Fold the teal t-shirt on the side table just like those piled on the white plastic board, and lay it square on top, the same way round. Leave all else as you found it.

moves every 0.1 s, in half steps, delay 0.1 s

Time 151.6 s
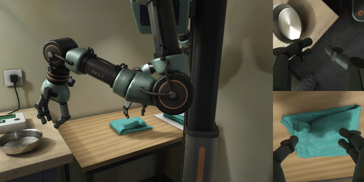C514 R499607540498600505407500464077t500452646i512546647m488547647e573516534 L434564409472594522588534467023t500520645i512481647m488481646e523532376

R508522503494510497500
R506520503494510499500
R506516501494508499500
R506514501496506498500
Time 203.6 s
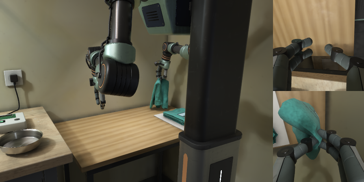C514 R544572628480593531449464578000t500492645i512505648m488504647e585517536 L461574484499596528534527410023t500520645i512481647m488481646e488526393

R522540462509500507500 L504520468496496500500
R525538461507500505500 L506520468496496500500
R525538457507500505500 L506520468496496500500
R525534459507500505500 L505518470496496500500
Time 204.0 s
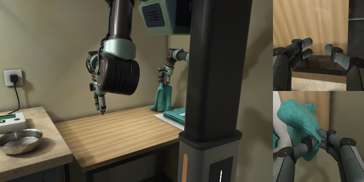C514 R547579622477591535451458576000t500492645i512505648m488504647e591523529 L461578479499597526536525410023t500520645i512481647m488481646e488524389

R527534459507500505500 L506520468496496500500
R525530461509500505500 L505520470496496500500
R527532459509500505500 L504520468496496500500
R527530457507500505500 L503520470496496500500
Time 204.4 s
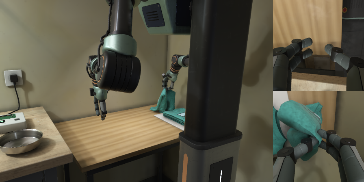C514 R553587613473587541452451573000t500492645i512505648m488504647e601529516 L462583472498597523539521411023t500520645i512481647m488481646e489521383

R527526459507500507500 L505518470496496500500
R525526459507500505500 L505518472496496500500
R525524461507500505500 L503518472496496500500
R525522461507500505500 L503518472496498500500
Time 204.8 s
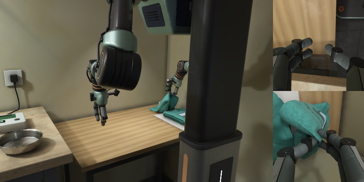C514 R558593605470584545454446570000t500492645i512505648m488504647e608532506 L463587466498598520542519411023t500520645i512481647m488481646e489518380

R525522461507500505500 L503516472496498500500
R522518462507500505500 L505514474496496500500
R522518464506500505500 L505514476
R522518466506502503500 L504514478498496500500
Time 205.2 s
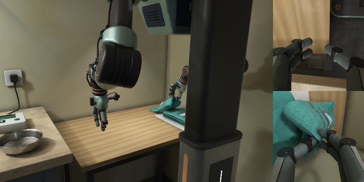C514 R563597597467581549456441568000t500492645i512505648m488504647e615532498 L464591461498598517544516412023t500520645i512481647m488481646e489516378

R520516470506500503500 L502514478
R518514470506500503500 L502512482496498500500
R517510474504500502500 L502510484
R515510478504500502500 L504508486498498500500
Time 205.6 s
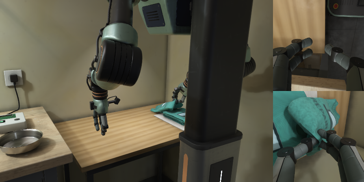C514 R567600592466578552457438566000t500492645i512505648m488504647e619531492 L464593458498599515545514412023t500520645i512481647m488481646e490515376

R508506487502500502500 L503506490
hold
R500498498
hold
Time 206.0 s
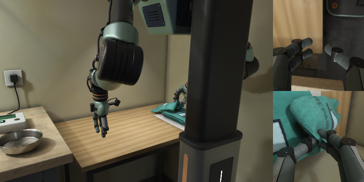C514 R568601590466578553458437565000t500492645i512505648m488504647e620531491 L465594457498599515546514412023t500520645i512481647m488481646e490514375

hold
L500498498
hold
hold
hold
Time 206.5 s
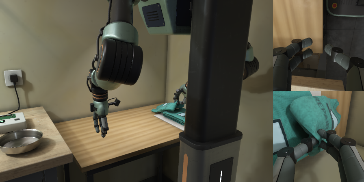C514 R568601590466578553458437565000t500492645i512505648m488504647e620531491 L465594456498599515546514412023t500520645i512481647m488481646e490514375

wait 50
R505504494
R507510489502500500500
R510514483
R512514481502500502500
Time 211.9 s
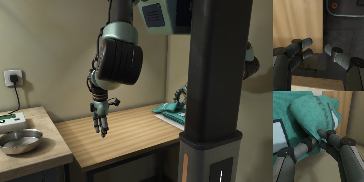C514 R569602589466577553458437565000t500492645i512505648m488504647e621531490 L465594456498599515546514412023t500520645i512481647m488481646e490514375

R512516479504500502500
R515518476
R515516474502500502500
R519514472502500502500
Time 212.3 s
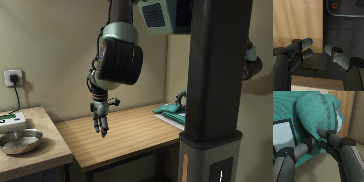C514 R571606585465576555459435564000t500492645i512505648m488504647e623530486 L465594456498599515546514412023t500520645i512481647m488481646e490514375

R520514468
R522514466502500500500
R522510464
R522508464502500500500
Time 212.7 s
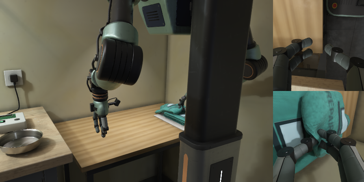C514 R575609579464575555459434563000t500492645i512505648m488504647e626529482 L465594456498599515546514412023t500520645i512481647m488481646e490514375

R522506462
R524504463
R524502463
R522502462
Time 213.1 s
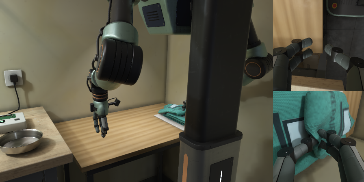C514 R580610572464574556459433562000t500492645i512505648m488504647e630527477 L465594456498599515546514412023t500520645i512481647m488481646e490514375

R522502464
R520500468
R520500470
R517500474
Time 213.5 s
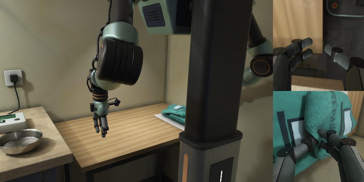C514 R584611565464574556459433562000t500492645i512505648m488504647e635524472 L465594456498599515546514412023t500520645i512481647m488481646e490514375

R515500476
R512500481
R508500487
hold
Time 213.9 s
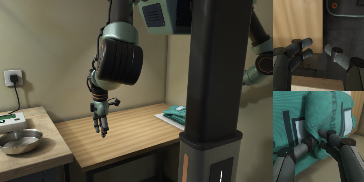C514 R588611560464574556459433562000t500492645i512505648m488504647e638521469 L465594456498599515546514412023t500520645i512481647m488481646e490514375

hold
hold
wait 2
R500504500
R500506500
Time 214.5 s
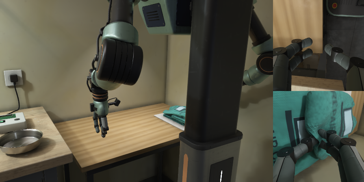C514 R588611559464574556459433562000t500492645i512505648m488504647e638521469 L465594456498599515546514412023t500520645i512481647m488481646e490514375

R500508500
R500506500
R498504504
R495502507
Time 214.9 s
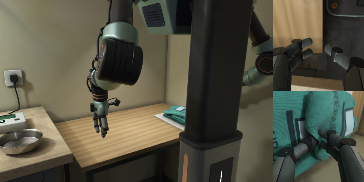C514 R587612560464574556459433562000t500492645i512505648m488504647e637522469 L465594456498599515546514412023t500520645i512481647m488481646e490514375

R495502511
R492502513
R490502517
R488502517
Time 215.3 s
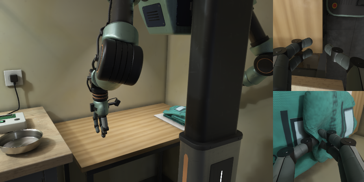C514 R587612561464574556459433562000t500492645i512505648m488504647e636522470 L465594456498599515546514412023t500520645i512481647m488481646e490514375

R488502519
R488500517
R490500515
R492500513
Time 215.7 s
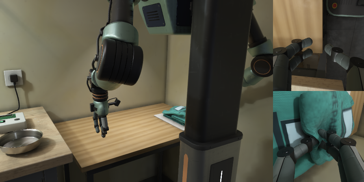C514 R584612564464575556459433562000t500492645i512505648m488504647e634524473 L465594456498599515546514412023t500520645i512481647m488481646e490514375

R495500509
hold
R498502504
hold
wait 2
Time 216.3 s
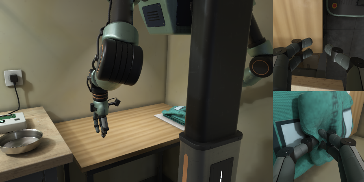C514 R584612565464575556459433562000t500492645i512505648m488504647e633525473 L465594456498599515546514412023t500520645i512481647m488481646e490514375

R498502504
R498504504
R498506504
R498508504
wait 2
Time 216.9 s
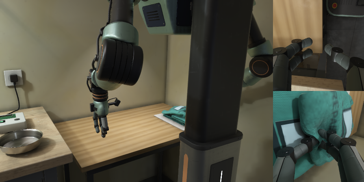C514 R584612565464574556459433562000t500492645i512506648m488504647e633525473 L465594456498599515546514412023t500520645i512481647m488481646e490514375

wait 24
R497506506
R495504509
R492504513
R490504517
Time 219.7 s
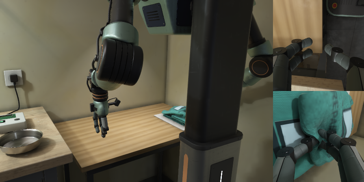C514 R583612566464574556459433562000t500492645i512505648m488504647e633525474 L465594456498599515546514412023t500520645i512481647m488481646e490514375

R488504519
R488504519
R490504517
R490504517
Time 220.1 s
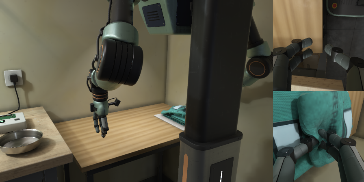C514 R582612569464575556459433562000t500492645i512505648m488504647e631526475 L465594456498599515546514412023t500520645i512481647m488481646e490514375

R490504515
R492504513
hold
hold
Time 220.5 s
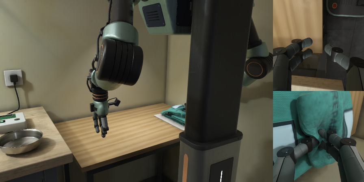C514 R581612570464575556459433562000t500492645i512505648m488504647e630527477 L465594456498599515546514412023t500520645i512481647m488481646e490514375

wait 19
R497494506
R495484507
R495478509498502500500
R495476506
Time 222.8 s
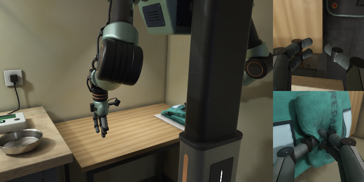C514 R580611571464575556459433562000t500492645i512505648m488504647e630527477 L465594456498599515546514412023t500520645i512481647m488481646e490514375

R498484502
R500492500
hold
hold
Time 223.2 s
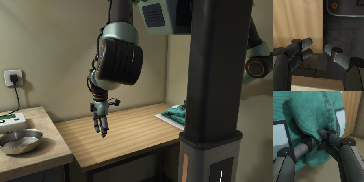C514 R580608572464575555459434563000t500492645i512505648m488504647e632526477 L465594456498599515546514412023t500520645i512481647m488481646e490514375

hold
hold
R498500500
R498500502
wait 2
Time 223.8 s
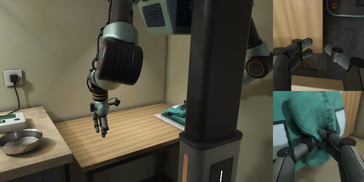C514 R580608572464575556459434563000t500492645i512505648m488504647e631526477 L465594456498599515546514412023t500520645i512481647m488481646e490514375

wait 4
R502500500 B500501500
R504500504 B499503499
R507500509 B499505499
R509498511500498500500 B498507499
